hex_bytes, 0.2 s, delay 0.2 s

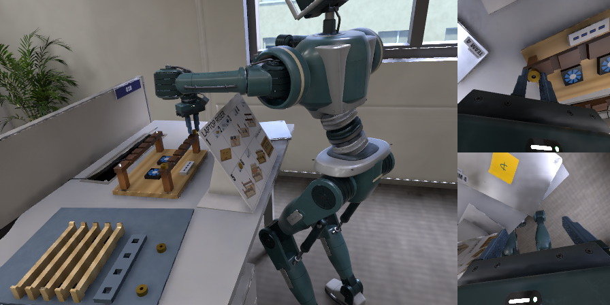R 213 395 1395, 0 100 0, 76 0 64, 110. L -188 480 1256, 0 100 0, -77 1 -64, 23. Base. Camera 605, -4 43 90, 100 9 0

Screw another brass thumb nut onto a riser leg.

8008008008008008000008008008008038019B4DB4800800800
